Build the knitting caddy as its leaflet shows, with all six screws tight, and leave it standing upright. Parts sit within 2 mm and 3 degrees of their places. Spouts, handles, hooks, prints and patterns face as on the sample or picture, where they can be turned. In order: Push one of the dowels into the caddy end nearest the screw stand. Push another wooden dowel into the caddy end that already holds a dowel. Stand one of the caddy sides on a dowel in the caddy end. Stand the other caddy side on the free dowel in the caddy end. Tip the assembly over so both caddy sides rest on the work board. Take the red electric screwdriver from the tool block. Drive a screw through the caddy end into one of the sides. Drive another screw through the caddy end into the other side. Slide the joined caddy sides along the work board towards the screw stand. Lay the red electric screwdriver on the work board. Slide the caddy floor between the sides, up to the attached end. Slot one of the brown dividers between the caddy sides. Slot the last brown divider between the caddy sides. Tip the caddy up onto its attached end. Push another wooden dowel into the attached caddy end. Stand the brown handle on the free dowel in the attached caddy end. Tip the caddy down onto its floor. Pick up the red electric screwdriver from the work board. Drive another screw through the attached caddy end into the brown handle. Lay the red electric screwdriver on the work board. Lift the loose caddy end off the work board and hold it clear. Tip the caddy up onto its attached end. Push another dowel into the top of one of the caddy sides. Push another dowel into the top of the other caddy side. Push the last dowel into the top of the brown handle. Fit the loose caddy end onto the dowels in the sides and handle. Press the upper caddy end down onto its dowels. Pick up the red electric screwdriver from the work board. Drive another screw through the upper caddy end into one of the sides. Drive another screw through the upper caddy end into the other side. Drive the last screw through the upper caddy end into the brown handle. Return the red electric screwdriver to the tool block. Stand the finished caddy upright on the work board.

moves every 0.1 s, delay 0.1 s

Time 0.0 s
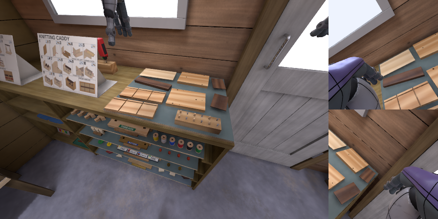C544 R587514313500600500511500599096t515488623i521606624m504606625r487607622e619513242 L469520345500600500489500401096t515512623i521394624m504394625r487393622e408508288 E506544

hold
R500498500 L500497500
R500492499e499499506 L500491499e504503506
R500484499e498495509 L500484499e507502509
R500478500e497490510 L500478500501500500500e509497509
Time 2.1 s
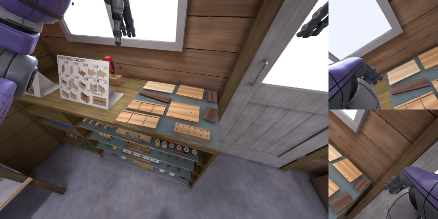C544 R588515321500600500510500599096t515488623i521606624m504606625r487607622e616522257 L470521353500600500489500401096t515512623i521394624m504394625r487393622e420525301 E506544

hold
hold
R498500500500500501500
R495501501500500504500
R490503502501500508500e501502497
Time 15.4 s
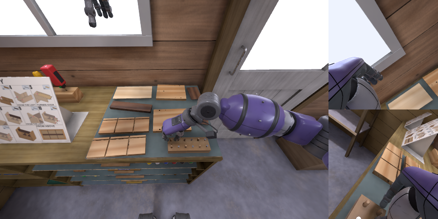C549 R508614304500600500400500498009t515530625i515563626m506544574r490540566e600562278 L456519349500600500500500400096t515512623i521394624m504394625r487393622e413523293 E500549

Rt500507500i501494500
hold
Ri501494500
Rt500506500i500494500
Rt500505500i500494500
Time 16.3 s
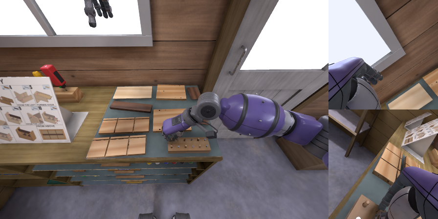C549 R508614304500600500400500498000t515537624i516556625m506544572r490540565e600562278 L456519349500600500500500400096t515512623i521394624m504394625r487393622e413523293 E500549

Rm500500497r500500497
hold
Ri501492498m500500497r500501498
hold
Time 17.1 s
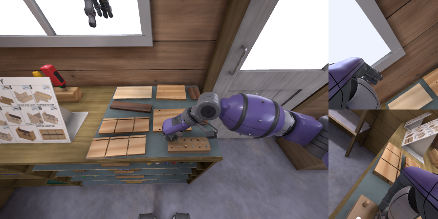C549 R508614304500600500400500498000t515537625i516556626m506544568r490541561e600562278 L456519349500600500500500400096t515512623i521394624m504394625r487393622e413523293 E500549

R500494500
R498491502
R495488505e496492508
R489488513
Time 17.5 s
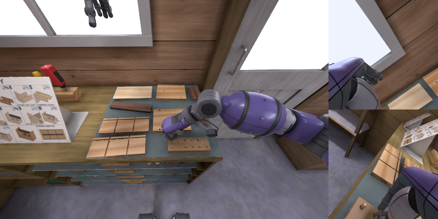C549 R507610305500600500400500498000t515537625i516556626m506544568r490541561e599560280 L456519349500600500501500400096t515512623i521394624m504394625r487393622e413523293 E500549

R483489521
R477493527
R476497529
R480503524
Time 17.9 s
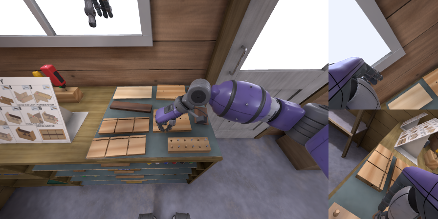C549 R499607316500600500400500498000t515537625i516556626m506544568r490541561e589559288 L456519349500600500501500400096t515512623i521394624m504394625r487393622e413523293 E500549

R487508517
R495510508
R498509502
R500506500
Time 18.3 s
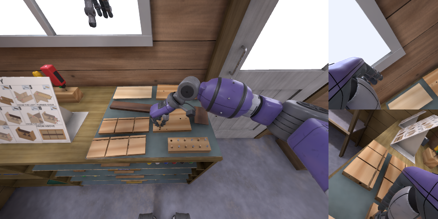C549 R495611320500600500400500498000t515537625i516556626m506544568r490541561e585561290 L456519349500600500500500400096t515512623i521394624m504394625r487393622e413523293 E500549

R500502500
hold
hold
hold
R499502500
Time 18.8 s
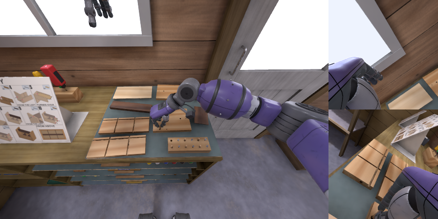C549 R495611320500600500400500498000t515537625i516556626m506544568r490541561e585562290 L456519349500600500500500400096t515512623i521394624m504394625r487393622e413523293 E500549

R498504500
R499504500
hold
hold
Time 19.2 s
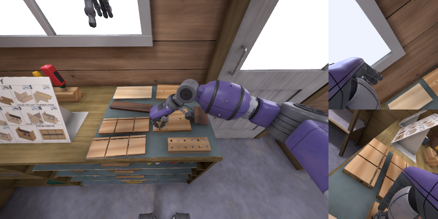C549 R495613320500600500400500498000t515537625i516556626m506544568r490541561e584562290 L456519349500600500500500400096t515512623i521394624m504394625r487393622e413523293 E500549

hold
R499502500
R499504500
R500504500
R500504500
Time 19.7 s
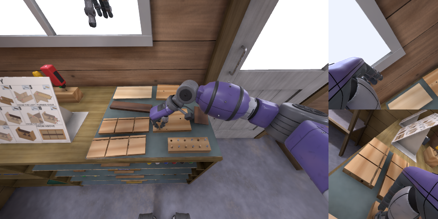C549 R494614320500600500400500498000t515537625i516556626m506544568r490541561e584563290 L456519349500600500500500400096t515512623i521394624m504394625r487393622e413523293 E500549

hold
hold
hold
hold
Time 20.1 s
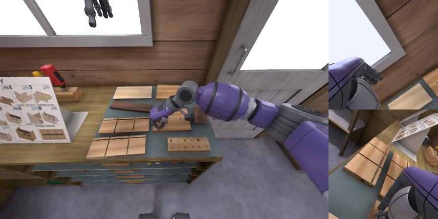C549 R494614320500600500400500498000t515537625i516555626m506544568r490541561e584563290 L456519349500600500500500400096t515512623i521394624m504394625r487393622e413523293 E500549

Rt500504499i501495499r500500499
Rt500501500i500499500r500500499
Rt500499500i500501500r500500501
Rt500499500i500502500r500500501
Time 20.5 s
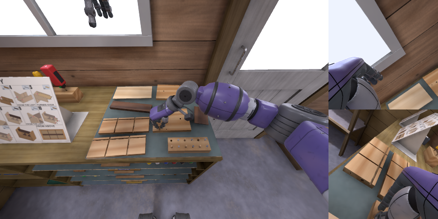C549 R494614320500600500400500498000t515536625i516556627m506544568r490541560e584563290 L456519349500600500500500400096t515512623i521394624m504394625r487393622e413523293 E500549

Rt500498500i500502500
Rt500497500i499503500
Rt500494499i499507499m500500502r500500501
Rt500496499i499505499m500499503r500499503
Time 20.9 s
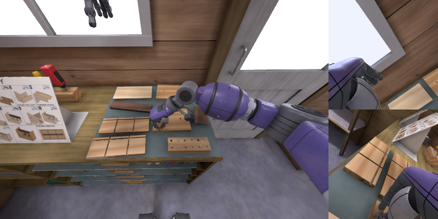C549 R494614320500600500400500498004t514533625i516559626m506544568r490541561e584563290 L456519349500600500501500400096t515512623i521394624m504394625r487393622e413523293 E500549

Rt501498499m500499504r500499504
Ri500501500m500499503
Rm500500502r500500502
Rm500501502
R500498500
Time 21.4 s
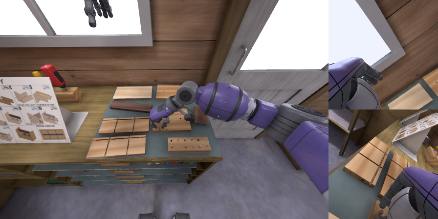C549 R494614320500600500400500498007t515531624i515563626m506543573r490540565e584563290 L456519349500600500500500400096t515512623i521394624m504394625r487393622e413523293 E500549

R501495500
R503492500m500500501
R506489500
R509490500
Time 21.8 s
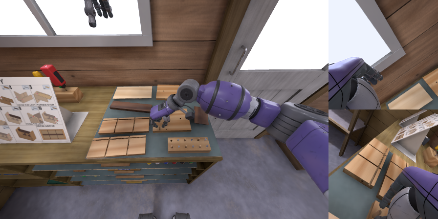C549 R496611320500600500400500498007t515531624i515563626m506543574r490540566e585562290 L456519349500600500500500400096t515512623i521394624m504394625r487393622e413523293 E500549

R510494500
R508497500
hold
R501500500
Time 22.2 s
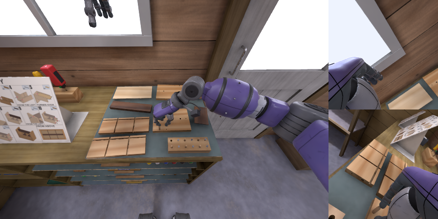C549 R499609320500600500400500498007t515531624i515563626m507543574r490540566e588561289 L456519349500600500500500400096t515512623i521394624m504394625r487393622e413523293 E500549

hold
hold
R500502500
R500504500
R499507500
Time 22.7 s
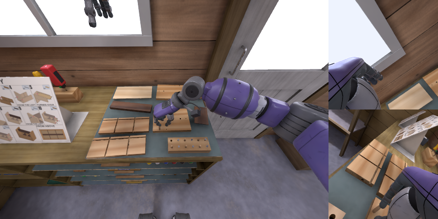C549 R499610320500600500400500498007t515531624i515563626m507543574r490540566e588561288 L456519349500600500501500400096t515512623i521394624m504394625r487393622e413523293 E500549

R499509500
R500510500
R501512500e500502499
R502514500e499502499
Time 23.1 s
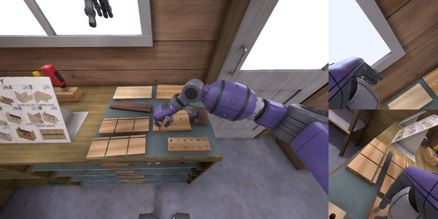C549 R498612321499600501400499498006t515531624i516560625m507543574r490540566e587562288 L456519349500600500500500400096t515512623i521394624m504394625r487393622e413523293 E500549

R502516500e499504499
R503516500i499503501
Ri499505501
Ri499506502
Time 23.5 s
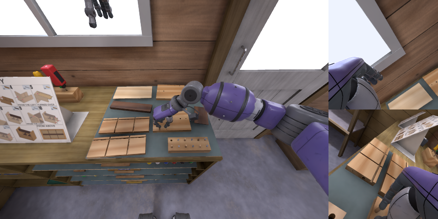C549 R498614321498600501400498498005t515531624i516559624m507543574r490540566e587562289 L456519349500600500501500400096t515512623i521394624m504394625r487393622e413523293 E500549

Ri499506502
R503513500i499507502
Ri499507503
Ri499508503
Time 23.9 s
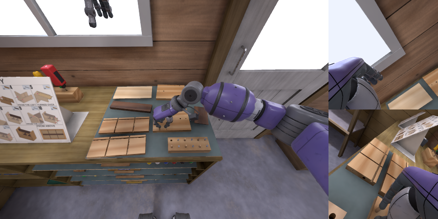C549 R498614321498600501400498498005t515531624i516559624m506543574r490540566e587563289 L456519349500600500501500400096t515512623i521394624m504394625r487393622e413523293 E500549

Ri498509503
hold
R504513500i498510502
R504508500i498511503
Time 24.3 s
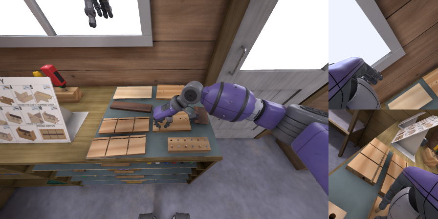C549 R498614321498600501400498497006t515531624i516560625m506543574r490540566e587562288 L456519349500600500500500400096t515512623i521394624m504394625r487393622e413523293 E500549

R503502500i498511502
R502493500i498510502
R500484500
R500480500i501496499
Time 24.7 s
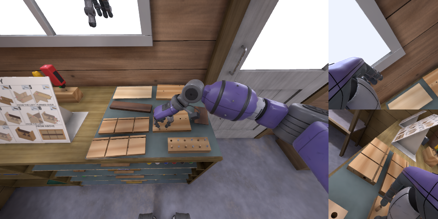C549 R499610320500600500400500498011t515531624i514570627m507544574r490540566e588561288 L456518349500600500501500400096t515512623i521394624m504394625r487393622e413523293 E500549

R500484500i501493498
Ri501493498
R500498500
hold
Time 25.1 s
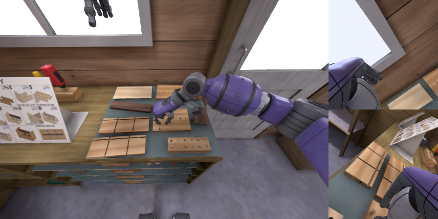C549 R499606320500600500400500498007t515531624i515563625m507543574r490540566e588559289 L456518349500600500500500400096t515512623i521394624m504394625r487393622e413523293 E500549

hold
R502499495t500499500i500501500
R505498488
R509496477
R513494468
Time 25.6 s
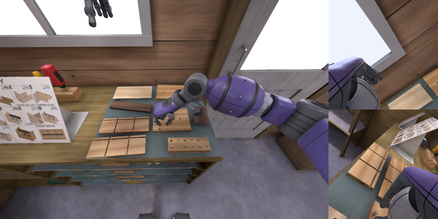C549 R500605317500600501400500498008t515530624i515563625m507543574r490540566e592558287 L456518349500600500500500400096t515512623i521394624m504394625r487393622e413523293 E500549

R516494462e524494483
R516496462e524494482
R513503468e518498483
R509511477
